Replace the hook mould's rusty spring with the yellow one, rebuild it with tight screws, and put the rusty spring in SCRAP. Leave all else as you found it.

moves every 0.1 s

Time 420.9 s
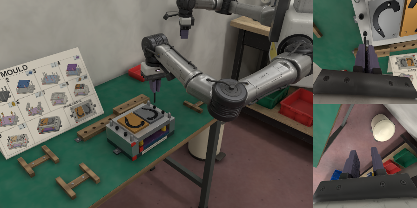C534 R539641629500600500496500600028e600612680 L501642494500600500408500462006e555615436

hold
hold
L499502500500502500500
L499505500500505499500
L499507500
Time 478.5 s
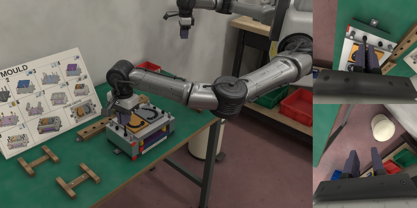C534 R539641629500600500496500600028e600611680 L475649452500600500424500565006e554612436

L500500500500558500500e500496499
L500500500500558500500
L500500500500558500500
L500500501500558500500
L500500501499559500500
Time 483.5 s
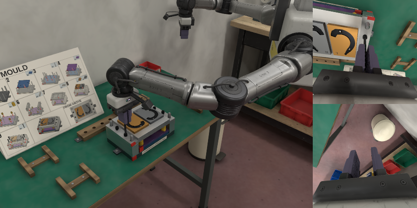C534 R539641629500600500496500600028e600611680 L476647452501600500429501430006e554613436

L500503500
L500503500
L500503500
L500504500
hold
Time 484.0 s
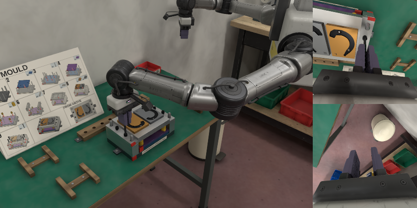C534 R539641629500600500496500600028e600611680 L475649452501600500429501430006e555614436

hold
hold
L500500500500514500500
L500500500500529500500e501497499
L500500500500543500500
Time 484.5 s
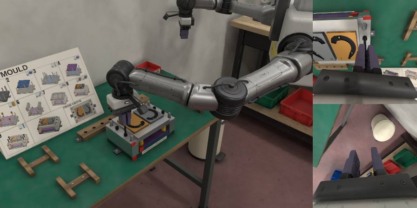C534 R539641629500600500496500600028e600611680 L475649452501600500411500454006e555613436

L500500500500553500500
L500500500500557500500
L500500500500558500500e500495499
L499500500500558500500
L499500500500558500500
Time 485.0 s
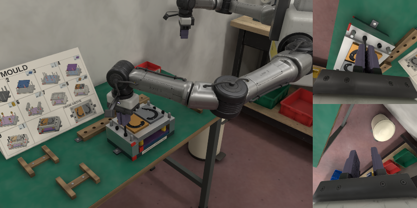C534 R539641629500600500496500600028e600611680 L475649452500600500418500557006e555612436

L499500500500559500500
L500500500500558500500
L500500500500558500500e501498499
L500500501500559500500
L500500501500558500500
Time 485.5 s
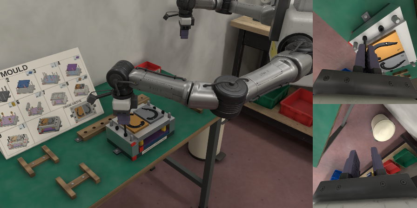C534 R539641629500600500496500600028e600611680 L475649452500600500514500599006e555612436

L500500501499558500500
L500500501500559500500e499496500
L500500500500558500500
L500500500500558500500
L501500500500558500500
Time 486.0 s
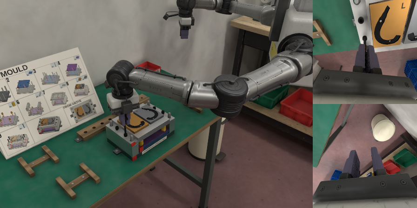C534 R539641629500600500496500600028e600611680 L475649453500600500595500532006e555611436

L501500500500558500500
L501500500500559500500e500496499
L501500500500559500500
L500500500500559500500
L500500500500558500500
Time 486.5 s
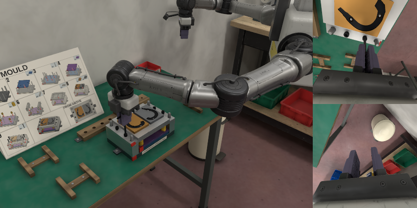C534 R539641629500600500496500600028e600611680 L475649453500600500571500429006e555610435

L500500500500557500500
L500500500500546500500
L500500500500532500500e501496499
L500500500499518499500
L500500501499508499500
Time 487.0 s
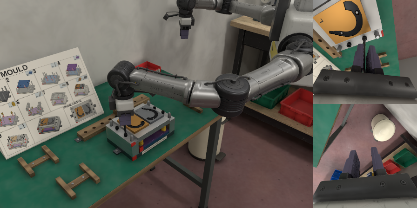C534 R539641629500600500496500600028e600611680 L476649452500600501519501402010e555610434

hold
hold
L499500501499484499500
L499499502499469499500
L499496501499477499500
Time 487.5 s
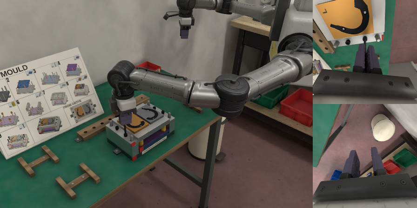C534 R539641629500600500496500600028e600611680 L476649453500600501544501410006e555610435

L499492500499489499500
L499487500499485500500
L499485500500474500500
L499489500500460500500
L499492500500450500500
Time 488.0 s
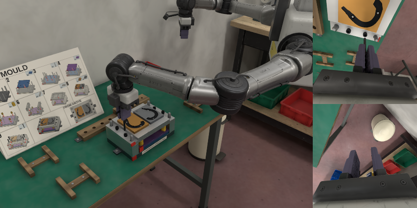C534 R539641629500600500496500600028e600611680 L475643453500600501583500444006e554608436

L499496501500446500500e499497501
L498499502500445500500e499496501
L497499502500445500500
L497499503500444500500
L496499504500445500500
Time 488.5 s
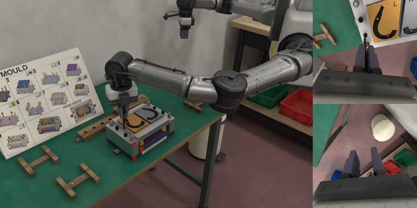C534 R539641629500600500496500600028e600611680 L474642454499600500590501543006e554608437

L495499504500445500500
L495499504500444500500
Re500501500 L495499504500445500500e495498507
L494500505500445500500e494496508
L494499505500445500500
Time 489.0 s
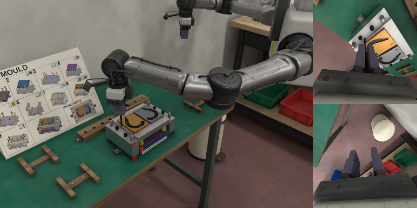C534 R539641629500600500496500600028e600611680 L471642456500600499507501600006e551608441

L495500505500444500500
L495500506500444500500
L495501505500445500500
L496501504500445500500e496498506
L496501504500445500500
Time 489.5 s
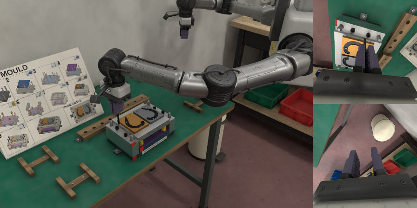C534 R539641629500600500496500600028e600611680 L468642459500600499417501555006e548608445

L496500504500445501500
L497501504500445501500
L498501503500447500500
L499501502500457500500
L499500501500471500500
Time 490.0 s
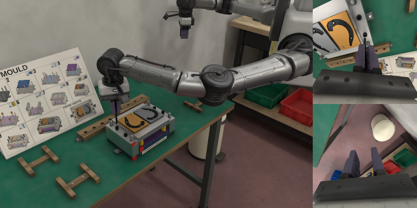C534 R539641629500600500496500600028e600611680 L467643461500600499405500468006e547609448

L500500500500485500500
L500500500500495500500
hold
hold
L500502500500500500500
L499505500
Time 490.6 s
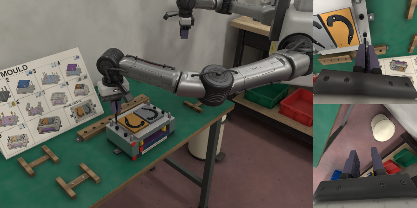C534 R539641629500600500496500600028e600611680 L467643461500600500408500460006e546610448

L500507499499500499500
L500507500
L500506500500500500500
L500504500
L500503500
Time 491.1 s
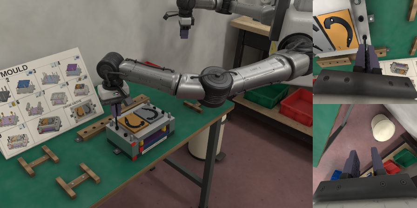C534 R539641629500600500496500600028e600611680 L467646460501600499409501460006e546611449

L500503500
L500503500
L500504500
hold
hold
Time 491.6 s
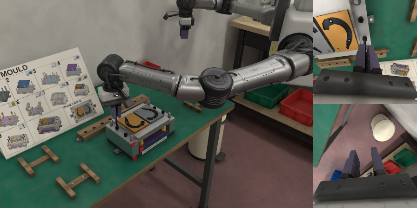C534 R539641629500600500496500600028e600612680 L467648460501600499409501460006e547612448

hold
L499500500500513500500e500497500
L499500500500529500500
L499500500500543500500
L499500500500554501500
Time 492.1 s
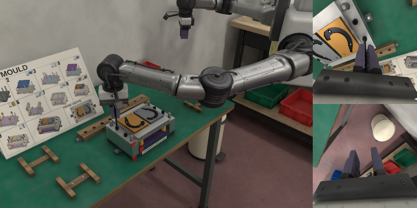C534 R539641629500600500496500600028e600612680 L467648460501600498400501498006e546611448

L499500501500558500500e501495498
L499500501500558500500
L499500501500558500500
L499500501500559500500
L499500501500559500500
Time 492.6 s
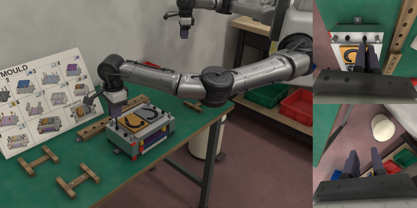C534 R539641629500600500496500600028e600611680 L466648461499600499453501588006e547610448

L500500501500558500500
L500500501500558500500e501497498
L500500501500559500500
L500500500500559500500
L500500500500559500500
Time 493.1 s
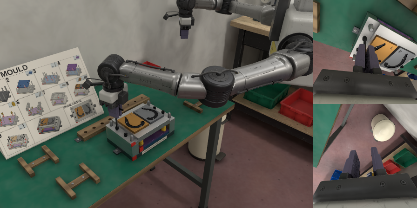C534 R539641629500600500496500600028e600612680 L466648461499600501559500581006e547610447

L500500500500559500500
L500500500500559500500e499497501
L501500500500558501500
L501500500500559501500
L500500500500559501500
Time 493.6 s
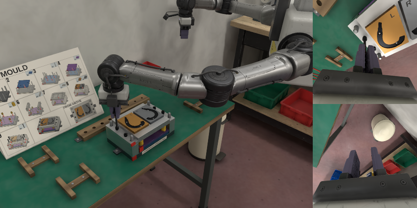C534 R539641629500600500496500600028e600611680 L467648461500600502599500483006e547610447

L500500500499558500500e500496501
L500500499499558500500
L500500499500556500500
L500500499500545501500
L500500499500531501500
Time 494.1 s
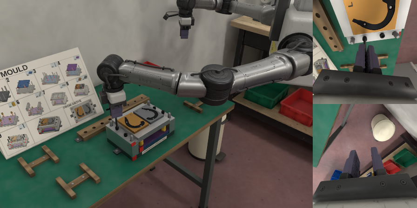C534 R539641629500600500496500600028e600611680 L467648461501600500537500407006e547609448

L499500500500516500500
L499500500500505500500
hold
hold
L499496500500499500500
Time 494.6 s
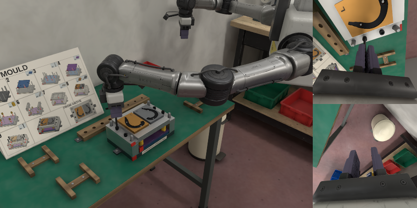C534 R539641629500600500496500600028e600611680 L467648461502600500523500403006e547609448

L499493500500496500500
L499493500500485501500
L500497500500472501500
L500500500500458500500e500498499
L500500501500448500500
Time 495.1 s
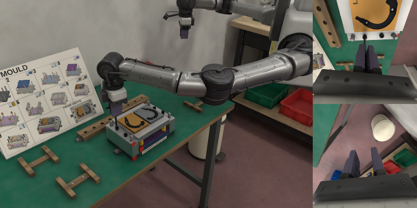C534 R539641629500600500496500600028e600611680 L467646461501600501560500420006e547608448

L499499501500443500500
L499500500501442500500
L499500501501442500500
L500500500500442499500e500500500
L500501500500442499500
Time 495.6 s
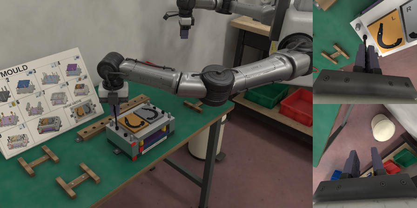C534 R539641629500600500496500600028e600612680 L467646461500600502599500516006e547609447

L499500499500442500500
L499500499500443500500e499499500
L499500500500442500500
L500500500500442500500
L500500499500442500500
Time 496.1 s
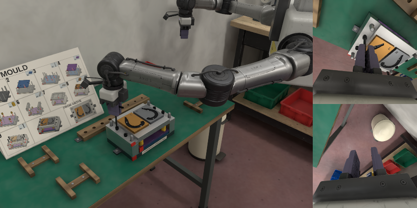C534 R539641629500600500496500600028e600612680 L466646461498600500530500595006e547609447

L500500499500442500500e498499501
L500500500500442500500
L500500499500442500500
L501500499500442500500
L501499499500442500500
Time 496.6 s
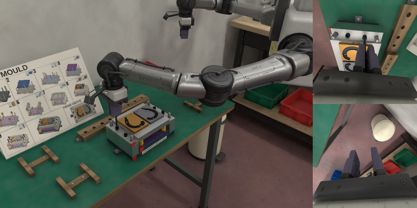C534 R539641629500600500496500600028e600612680 L466646461499600498429501570006e547610448

L501500499500442500500e499500501
L500501500500442500500
L500500500500442500500
L501500500500442500500e501501500
L501500500500444500500
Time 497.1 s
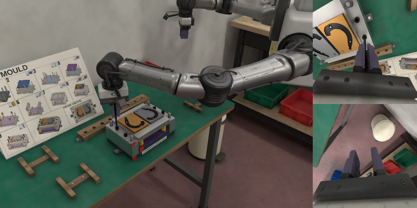C534 R539641629500600500496500600028e600611680 L467646461501600499405501468006e546611449

L501500500500455500500
L501500501500470500500
L500500501500485500500
L500501500500495500500
L500502500
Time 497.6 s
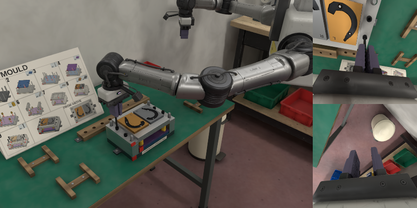C534 R539641629500600500496500600028e600611680 L467647461502600499432501427006e546612449

L500503500
L500504500
L500504500
hold
hold
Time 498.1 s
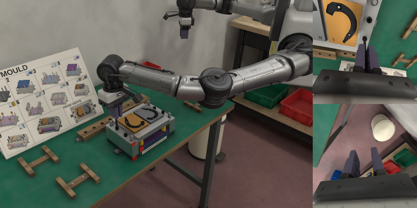C534 R539641629500600500496500600028e600611680 L467648461502600499432501427006e546612449

hold
L499500500500513500500
L499500500500529500500e501495499
L499500500500543501500
L499500500501553501500
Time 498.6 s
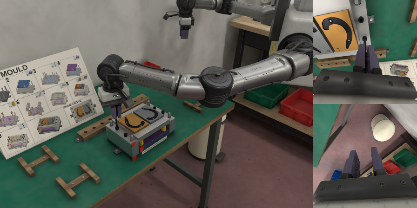C534 R539641629500600500496500600028e600612680 L467648460501600499405500468006e547611448

L499500500501557500500
L499500500500558500500
L499500501500558500500
L499500501500558500500e500496499
L499500501500559500500
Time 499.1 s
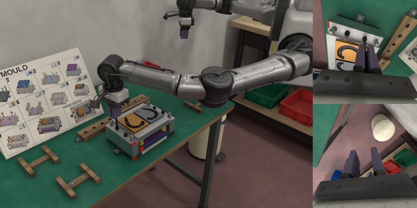C534 R539641629500600500496500600028e600611680 L466648461499600499429501570006e547611448

L499500501501559500500
L500500501500558500500
L500500501500558500500
L500500501500558500500e500497499
L500500501500558500500
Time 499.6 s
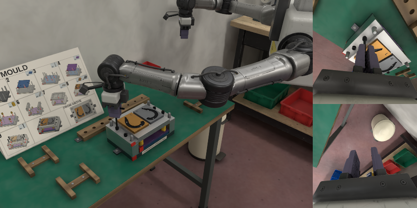C534 R539641629500600500496500600028e600611680 L466648461499600500531500595006e547610447

L500500501500558500500
L500500500500558500500
L500500500500558501500
L501500500500558501500e501496497
L500500500500558501500
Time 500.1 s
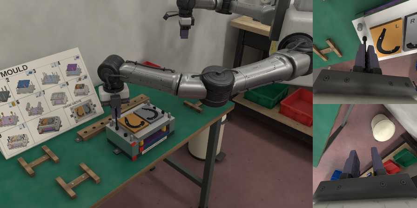C534 R539641629500600500496500600028e600611680 L467649461499600502599500515006e547610447

L500500500500558500500
L500500500499558500500
L500500500500559501500
L500500499500558501500
L500500499500556501500e499497499
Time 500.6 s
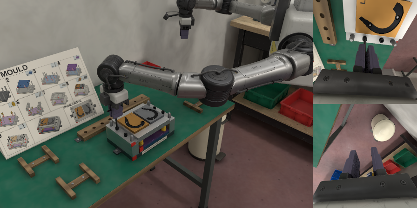C534 R539641629500600500496500600028e600611680 L467649461501600501558500419006e547610448

L500500499500545500500
L500500499500530500500
L500500500500516501500
hold
L499500500
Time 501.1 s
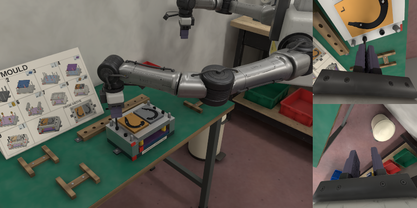C534 R539641629500600500496500600028e600611680 L467649461501600501523501403006e547609447

hold
hold
L499496500500499500500
L499493500500496500500
L499493500500485500500
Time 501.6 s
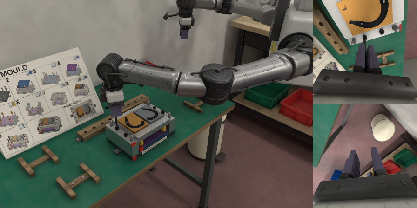C534 R539641629500600500496500600028e600611680 L467647461502600501528500404006e547608448

L500497500500472501500
L500499501500458500500
L500500501500447500500e500499499
L499500501500443500500
L499500500500443500500
